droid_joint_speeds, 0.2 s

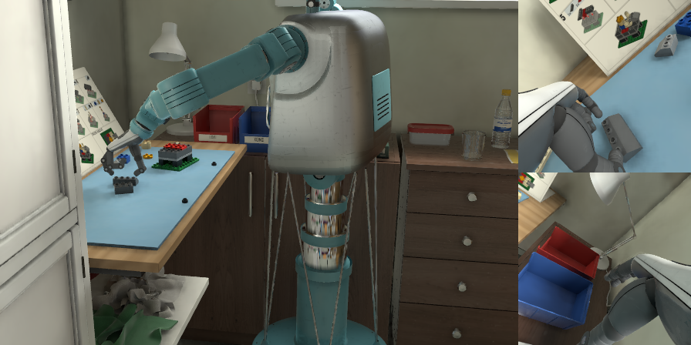R joints -9 59 65 131 81 -109 13, 300 -468 284, 0 0 -100, 100 0 0, 96, tips 15 -12 123, 21 106 124, 4 106 125. L joints 58 71 -77 118 31 -65 81, 462 357 36, 0 0 -100, -94 -34 0, 36, tips 15 -12 112, 15 -82 113, 6 -44 74. Torso joints 334. Base. Camera -590 1696 557, 41 -86 -29, -90 -43 0

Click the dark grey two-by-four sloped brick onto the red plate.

[0.00, 0.00, 0.00, 0.00, 0.00, 0.00, 0.00, 0.00, 0.000, 0.000, 0.000, 0.000, 0.000, 0.000, 0.000, 0.000, 0.000, -0.08, -0.03, -0.03, -0.06, -0.10, 0.08, 0.04, 0.63, 0.000, 0.000, 0.000, 0.000, 0.000, 0.000, 0.000, 0.000, 0.000, 0.000, 0.000, 0.000, 0.00]
